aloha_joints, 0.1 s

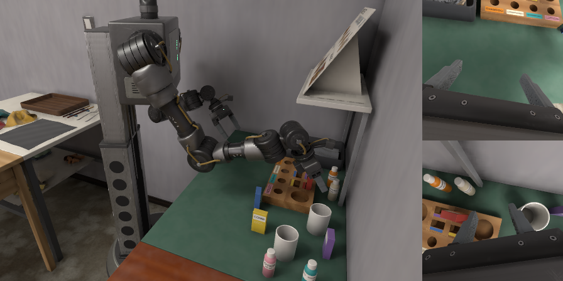R joints 25 -3 20 94 -24 -86 1, 644 -322 132, 54 3 -84, 5 -100 0, 58. L joints -13 2 -35 136 39 -81 -40, 374 87 123, 55 -35 -75, -53 -85 0, 110. Torso joints 797. Base. Camera 287 -1082 668, -1 89 -45, 100 1 1
[-0.225, 0.043, -0.615, 2.374, 0.681, -1.410, -0.698, 1.00, 0.440, -0.048, 0.353, 1.642, -0.417, -1.507, 0.021, 0.53, 0.797, 0.000, 0.000, 0.000]

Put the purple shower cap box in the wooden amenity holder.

[-0.225, 0.043, -0.615, 2.374, 0.682, -1.410, -0.699, 1.00, 0.427, -0.001, 0.337, 1.648, -0.370, -1.506, 0.074, 0.56, 0.797, 0.000, 0.000, 0.000]
